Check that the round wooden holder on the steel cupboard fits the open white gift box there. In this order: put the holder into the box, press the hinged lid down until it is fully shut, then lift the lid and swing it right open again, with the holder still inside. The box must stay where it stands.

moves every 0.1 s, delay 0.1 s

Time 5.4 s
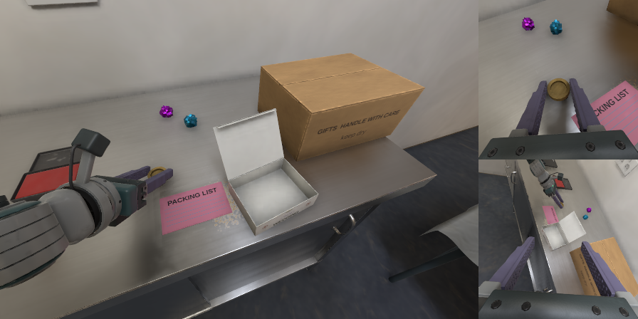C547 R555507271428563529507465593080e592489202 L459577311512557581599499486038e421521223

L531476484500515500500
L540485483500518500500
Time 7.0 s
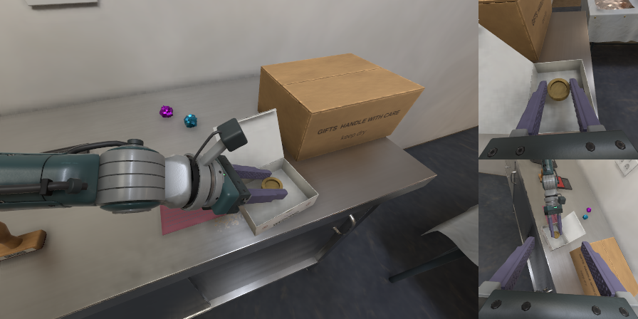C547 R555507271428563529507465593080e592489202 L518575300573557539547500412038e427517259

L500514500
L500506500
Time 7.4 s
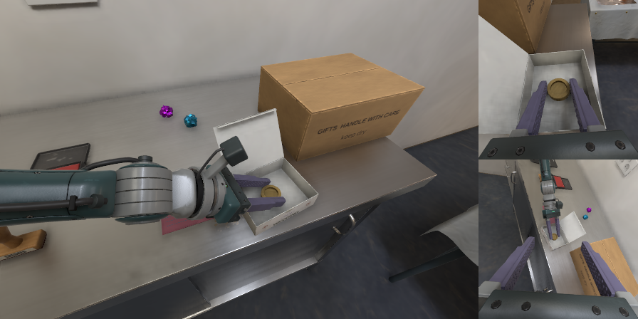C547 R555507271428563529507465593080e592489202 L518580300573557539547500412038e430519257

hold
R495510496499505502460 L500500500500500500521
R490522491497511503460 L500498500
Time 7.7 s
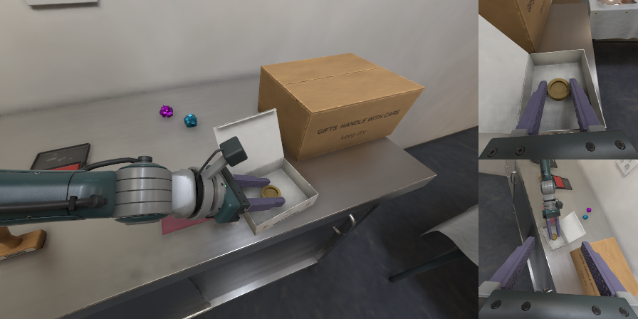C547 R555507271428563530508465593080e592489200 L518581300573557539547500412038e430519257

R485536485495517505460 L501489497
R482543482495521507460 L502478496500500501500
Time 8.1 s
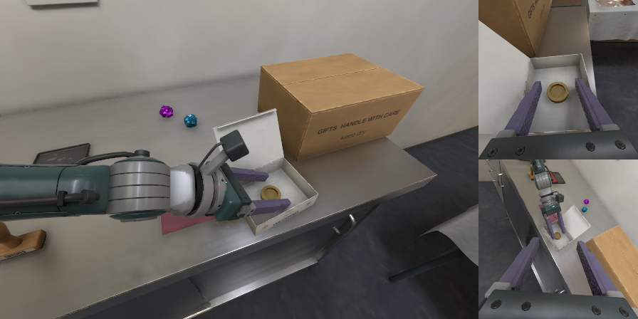C547 R550519266431560541528471591061e592492187 L518576299572557539547500412059e428517258

R480547479494523507460 L500474499501499508500e496494508
R480549479494523507460 L500489500
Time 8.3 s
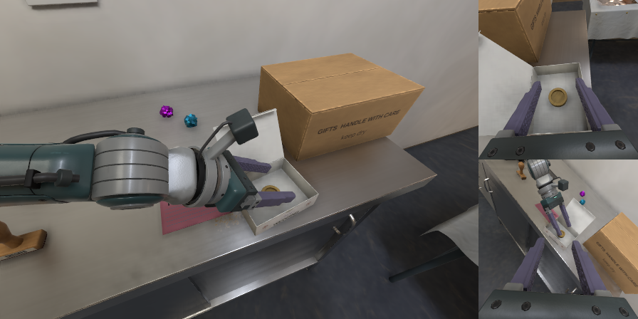C547 R545531261436558551548478585038e590491174 L518567299567562541548505413059e426515261

R480549479494524508466
R480548479494524508500
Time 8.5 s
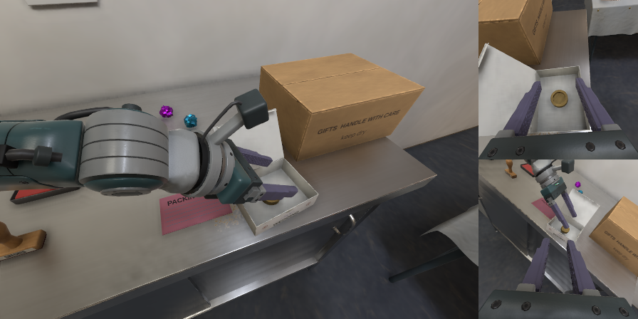C547 R542538258441558557558482579025e590491171 L518566299566563540548506413059e426515261

R479547479495523508500 L500500500
R481544479495522507500
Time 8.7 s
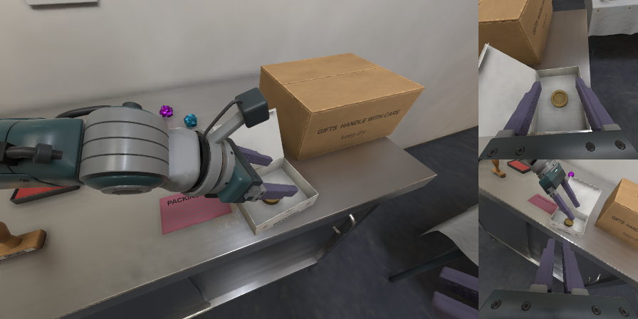C547 R538548254448557563571489569007e587493167 L518566299566563540548506413059e426515261

R486538483495519506500
R491529487496514504500
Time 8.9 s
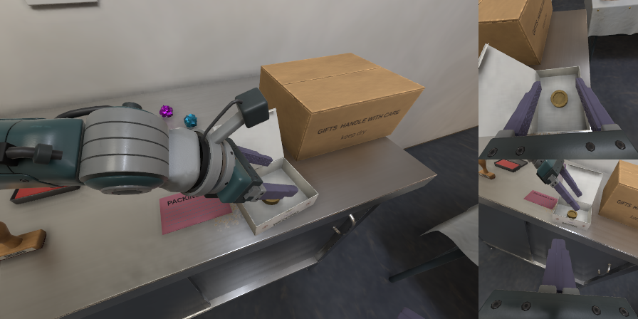C547 R534557250454556569581495558000e580500161 L518566299566563540548505412059e426515261

R496517493497507501500
hold
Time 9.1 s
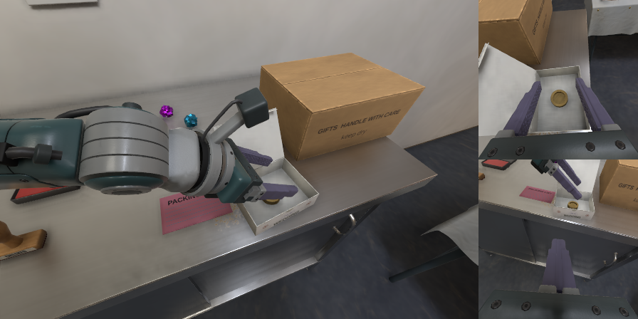C547 R532563247460556572587500549000e572504156 L518566299566563540548505413059e426515261

hold
R500500500500500500500
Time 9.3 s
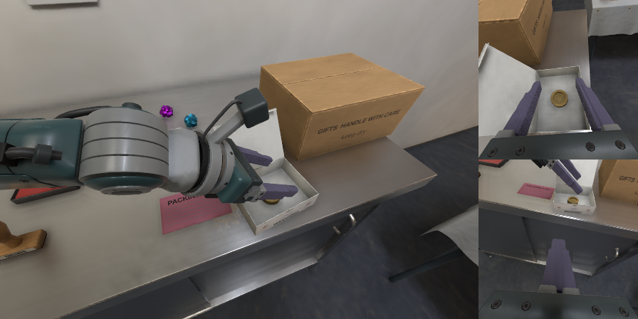C547 R531565246461558572588500547000e570506155 L518566299566563540548505413059e426515261

hold
hold
L497493506502498509521
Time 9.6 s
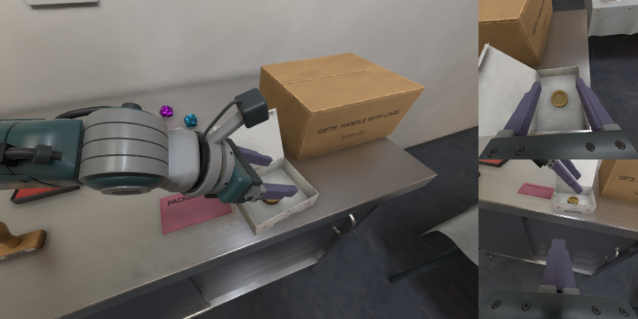C547 R531565246461558572588500547000e569506155 L518566299566563540548505413059e426515261

L494485511503496519500
L492479515504495525500
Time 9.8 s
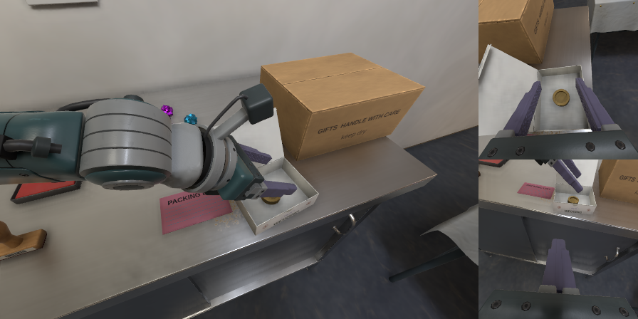C547 R531565246461558572588500547000e570506155 L517565300561567542549510413059e427515262

L491480514504495526500
L490481514504495526500
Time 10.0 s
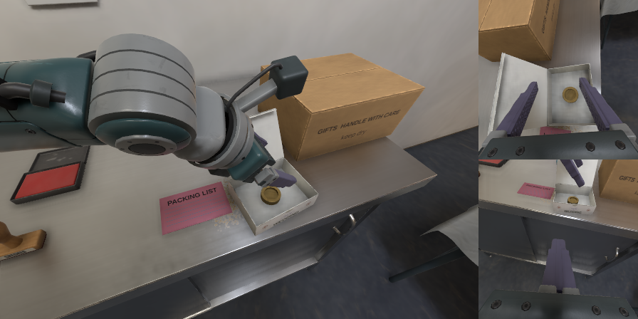C547 R531565246461558572588500547000e569506155 L516560303547575546549521416076e431513266

L490480514504494526500
L488481517502494526500e538483520
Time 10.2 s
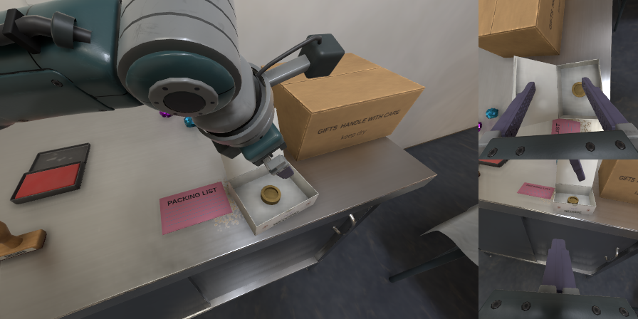C547 R531565246461558572588500547000e569506155 L514556307528582551547535419080e442511272

L486485520501494524500e534476522
L486499523498495516500e520478519
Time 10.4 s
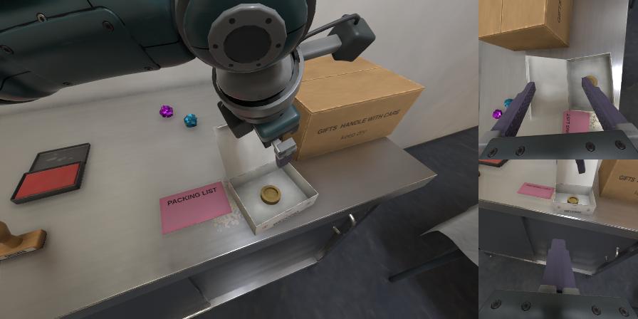C547 R531565246461558572588500547000e569506155 L512553309515584552544541420080e446509274

L489514524496497508500
L494525520496499502500
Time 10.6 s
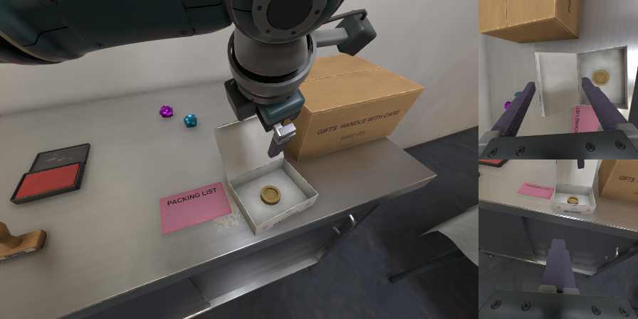C547 R531564246461558572588500547000e569506155 L509554315504586550542544421080e451503279

L500527516
L502526512
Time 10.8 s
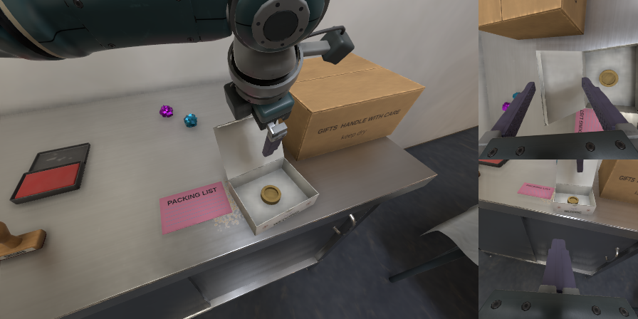C547 R531564246461558572588500547000e570506155 L508560319504587548542542420080e452504278

L503522509500500500500
L502516505503500502500
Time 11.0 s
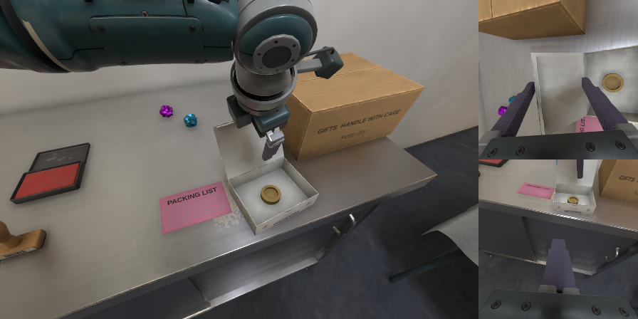C547 R531564246461558572588500547000e570506155 L509564321504587548543542420080e453504278

L502509499507500503500
L502502496512500506500
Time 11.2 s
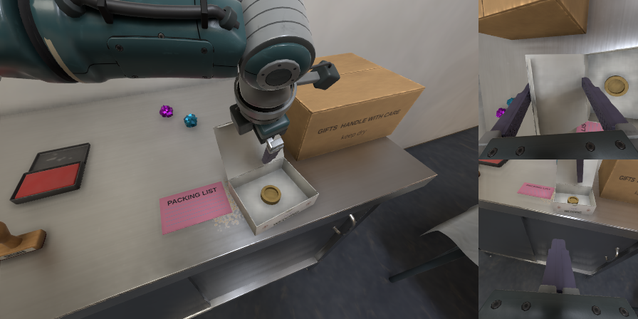C547 R531564246461558572588500547000e569506155 L509566321502586550542545421080e454505277

L503497495515500507500
L503495495516500509500
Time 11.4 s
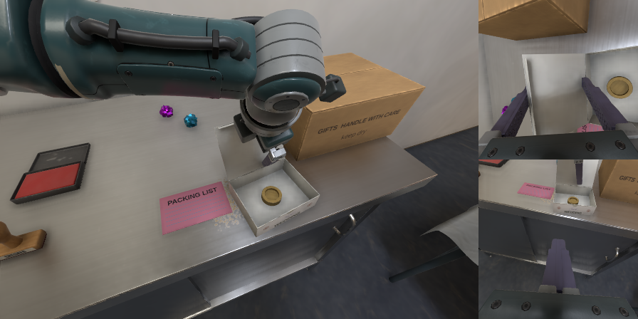C547 R531564246461558572588500547000e569506155 L510566320498580560539556427080e457507275

L502495494517500509500
L503495494518500509500
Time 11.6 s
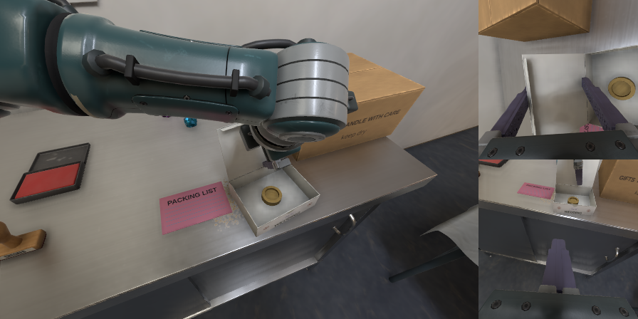C547 R531564246461558572588500547000e569506155 L510565319494574567536564432080e459507274

L504495492517500509500
L509494484512500506500
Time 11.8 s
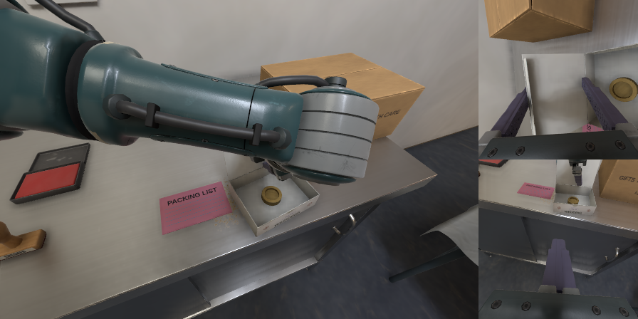C547 R531564246461558572588500547000e569506155 L511564318490565575532574441080e463508272

L513494475
L517494467496500498500
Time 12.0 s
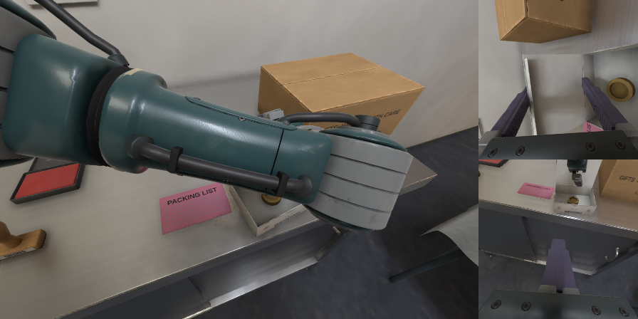C547 R531564246461558572588500547000e569506155 L513563315488559580529579446080e467510269

L518495464489501494500
L517497465485501491500
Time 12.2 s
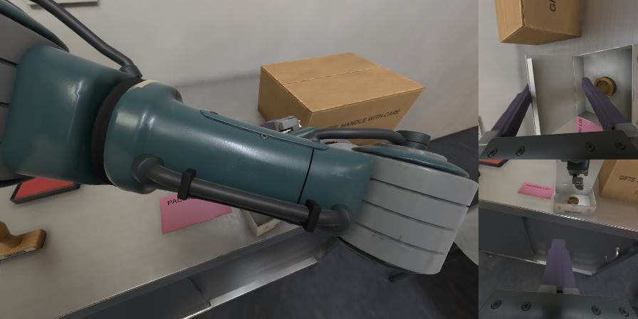C547 R531564246461558572588500547000e569506155 L516562308489562578530577443080e469510267

L514500469484501490500
L512502474484502489500
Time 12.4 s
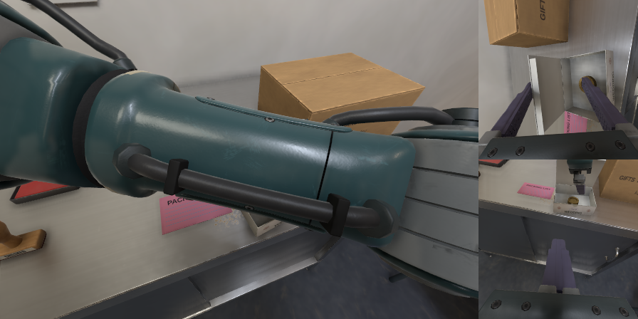C547 R531564246461558572588500547000e570506155 L520561299496572569536566434080e468511266

L510503478484502488500
L507505481484502488500
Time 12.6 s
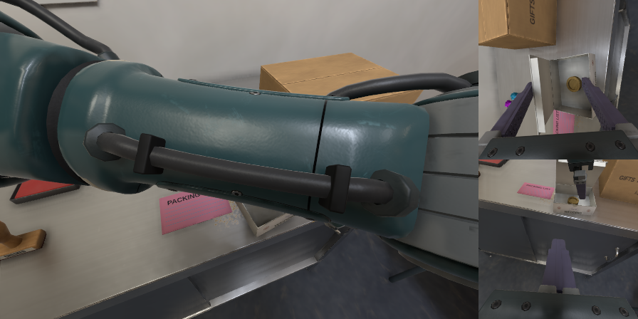C547 R531564246461558572588500547000e570506155 L522561296501578563538558428080e467511267

L506507483484502488500
L505510487484502488500
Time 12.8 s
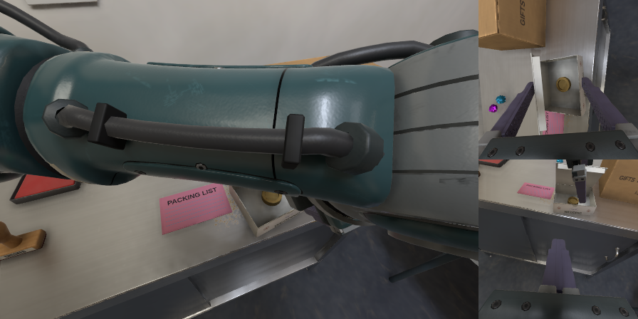C547 R531564246461558572588500547000e570506155 L523562292508584554542546422080e464512267

L503512490484501488500
L501515494485501487500
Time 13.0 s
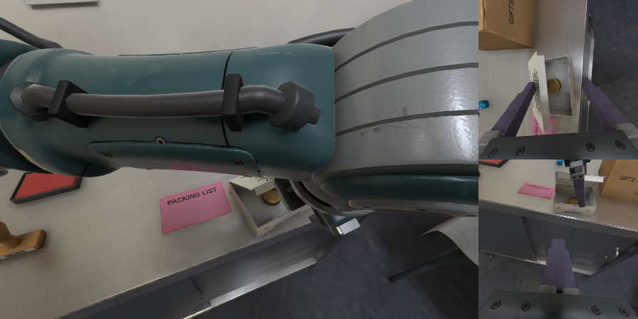C547 R531564246461558572588500547000e570506155 L524565290516588544544534417080e460513268

L499517496486501487500
L498517500488501488500
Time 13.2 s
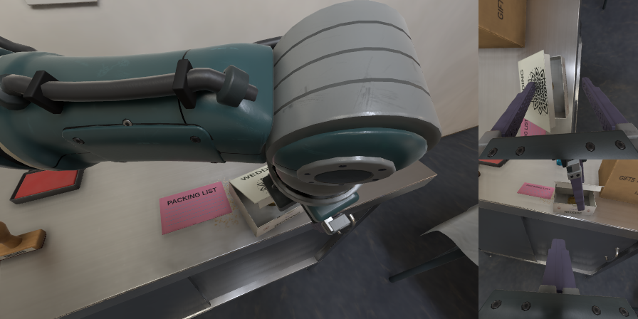C547 R531564246461558572588500547000e570506155 L524568289524590535546521414080e455513268

L498514502491501490500
L498511502494501494500
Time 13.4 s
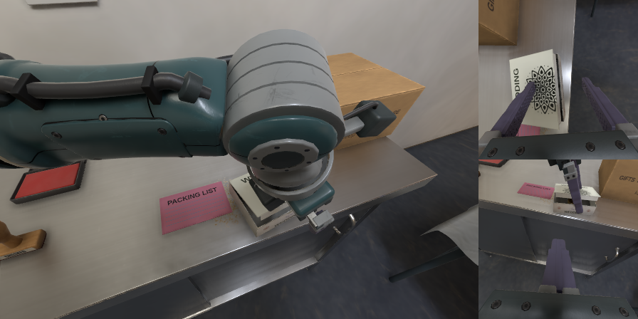C547 R531564246461558572588500547000e570506155 L524571289533591526547509412080e448514268

L499509501497500497500
L500505501
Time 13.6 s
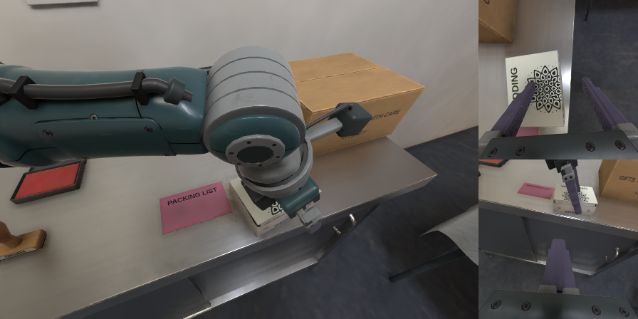C547 R531564246461558572588500547000e570506155 L523573289535590524547505412080e447514268

hold
hold
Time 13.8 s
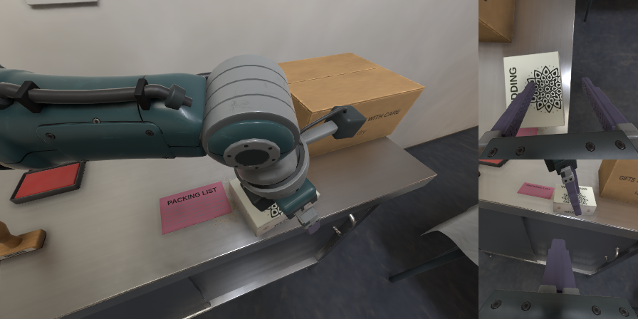C547 R531564246461558572588500547000e570506155 L523574289536590524547505412080e447514268

hold
R496503508 L499492501
R491507518 L496485504501500501500
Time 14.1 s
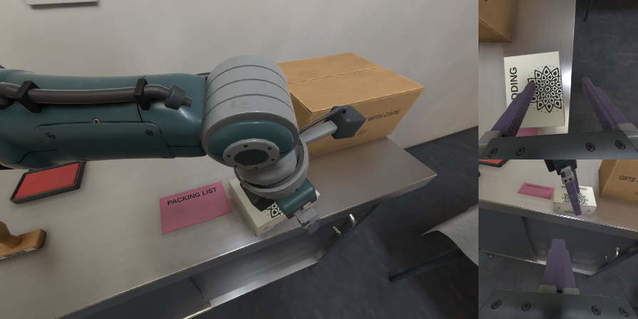C547 R531564246461558572588500547000e570506155 L523574289536590524547505412080e447514268

R484512531 L486486514503500501500e489495504
R480516538 L476492524504500502500e481494505
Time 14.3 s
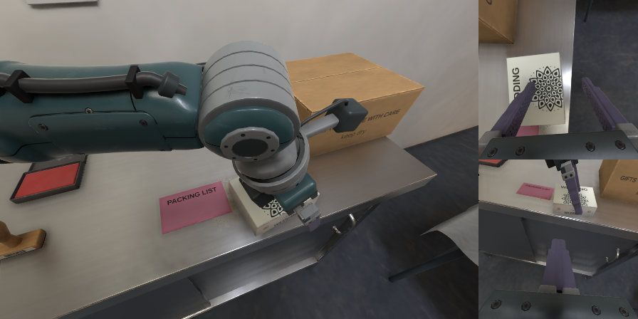C547 R530566249461557572588500547000e567509157 L523571290535590524547506412080e446514269

R476517542 L467496531505500503500e476491506
R476517543 L466496533505500503500e476489508
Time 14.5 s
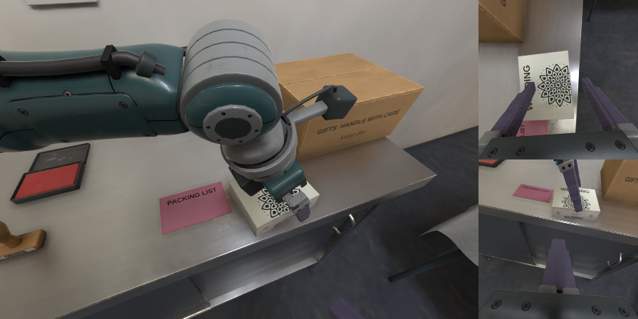C547 R526569256461557572588500547000e563515163 L518570294534590527547508412080e443513270

R478517541 L467497533505500503500e476488507
R479517540 L466498533505500503500e477485509
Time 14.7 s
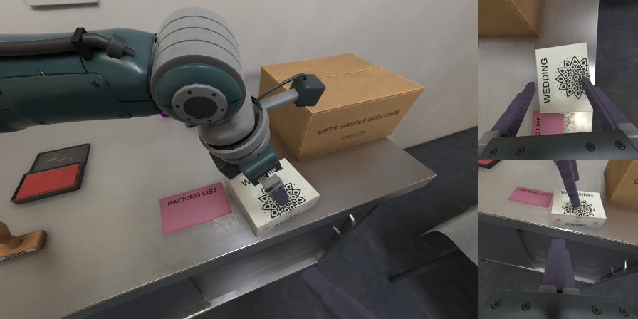C547 R521572265461557572588500547000e557521170 L512569300532590530547512412080e438511271

R483513533 L469498531505500503500e480483509
R487509524 L473499526504500503500
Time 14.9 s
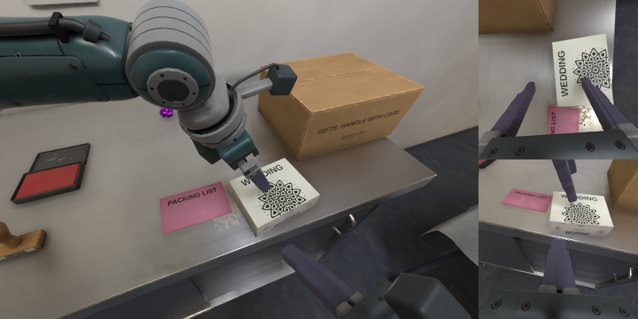C547 R517576273461557572588500547000e552525178 L505568307531589533546516413080e433508273

R492505515 L482504517
R495503509 L491510507501500501500
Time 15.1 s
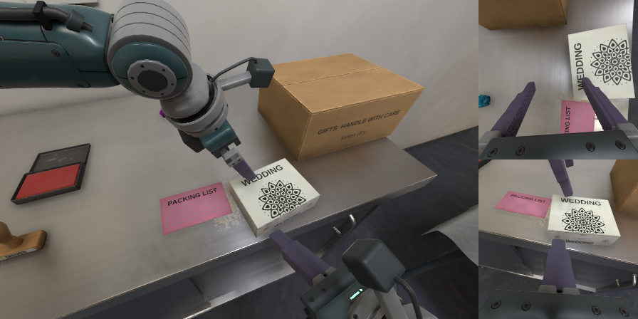C547 R514578278461557572588500547000e550526184 L499568312529589536546520413080e430505274

R498501505 L497512500501500500500
R500500502 L501510496
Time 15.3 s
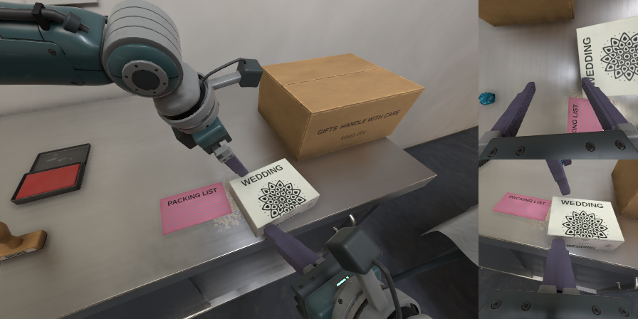C547 R513578280461557572588500547000e548526186 L497570314528589536546521414080e429505274

L500508495
L500509493
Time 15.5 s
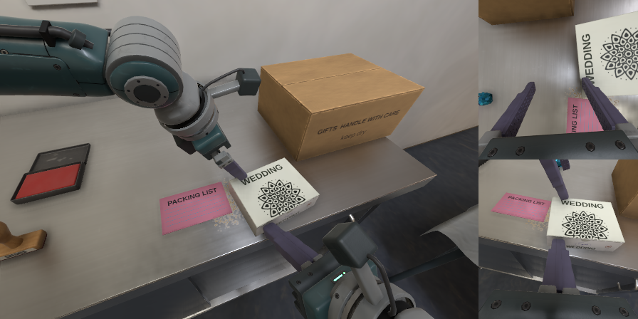C547 R513578281461558572588500547000e548526186 L497572314529588537546521414079e429505273

L500509493
hold
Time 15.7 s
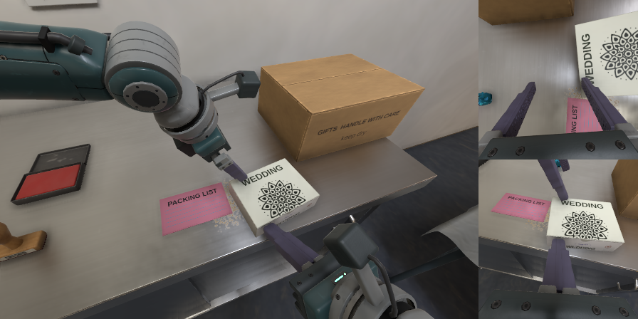C547 R513579281461558572588500547000e548526186 L497572314529588537546521414078e429506273

hold
R500497500
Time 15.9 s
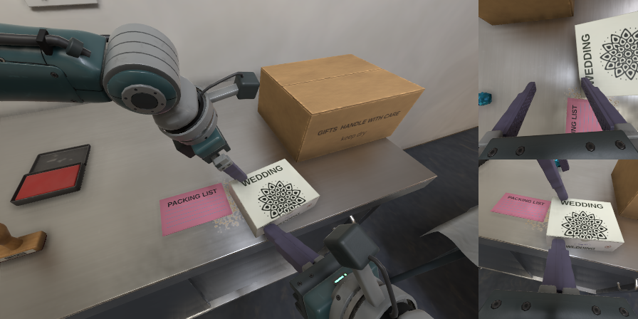C547 R513579281461558572588500547000e548526186 L497572314530588538546521414078e429506273

R499493500
R499490500 L500508493
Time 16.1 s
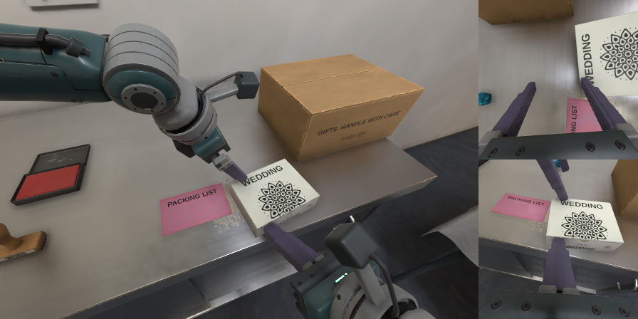C547 R513578281461558572588500547000e548526186 L497572314530588537546521414078e429506273

R498488501
R498483503 L500505496
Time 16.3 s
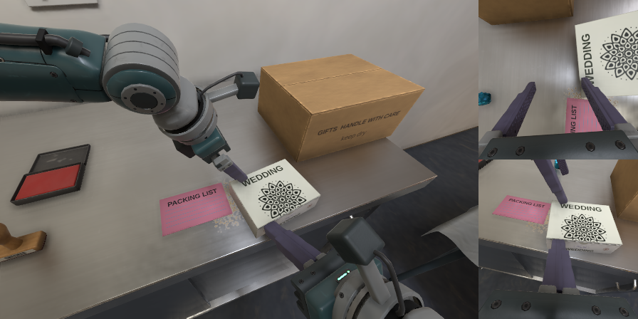C547 R513576281461558572588500547000e548527185 L497572313530588537546521414078e429506273

R497477505 L500502498
R496476507 L500500500
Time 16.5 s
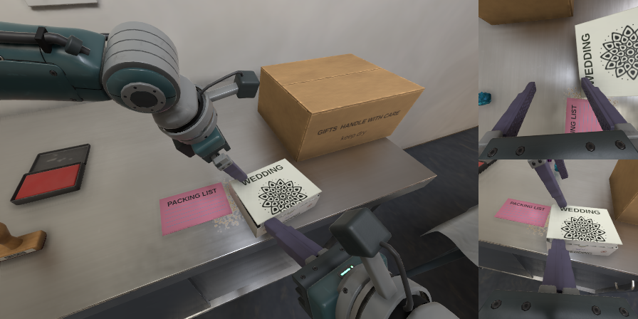C547 R513573281461558572588500547000e547527185 L497572314529588537546521414078e429506273

R496478507 L499497500
R497486505 L497494498500500498500
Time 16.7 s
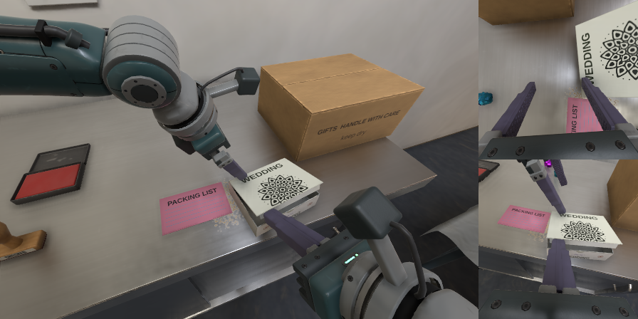C547 R512568283461558572588500547000e546527185 L497571314529588537546521414079e429505274

R499494502 L492492494501499494500
R503503498503500501500 L483494488503497488500
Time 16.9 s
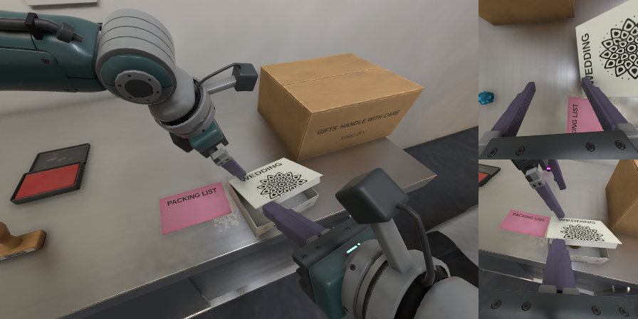C547 R511566284461558572588500547000e545527186 L496570314531588537547520414080e428505274

R508508494505500502500 L477496483504496483500
R509513497508499505500 L485500474504496480500
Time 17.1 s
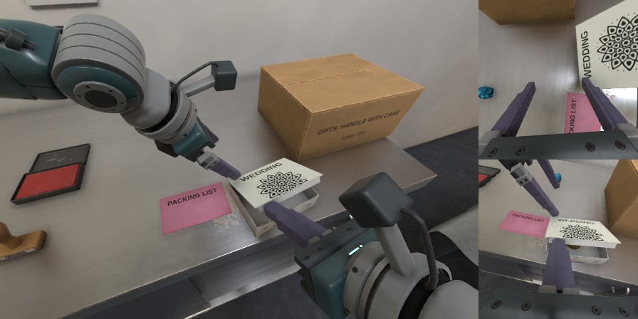C547 R513567283461555574588500547000e548526184 L491568310540582541552517416080e417503269

R510516505510499506500 L498501468504496478500
R509516512507501504500 L510502463504496478500
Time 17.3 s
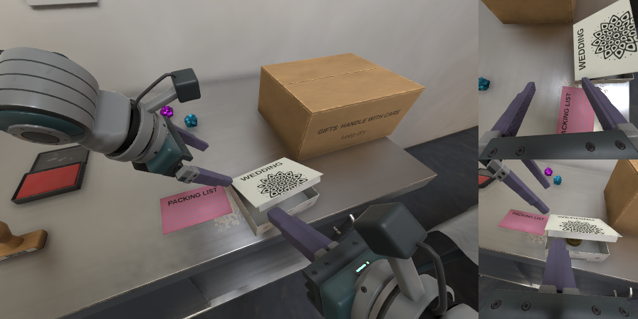C547 R514570283457548577588501548000e553525186 L490568304550574544556511418080e411503262

R503514512503501501500 L513502463504496479500
R496510509 L512502469504497483500
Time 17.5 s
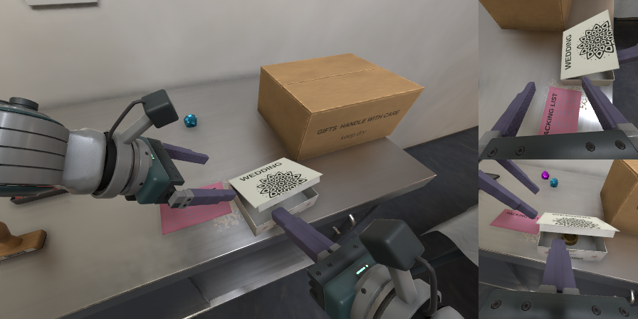C547 R515572285458546578588500547000e555525188 L492569298557567547559506419080e409505259

R497508505 L508503479503497489500
R499505502 L504502489501498494500
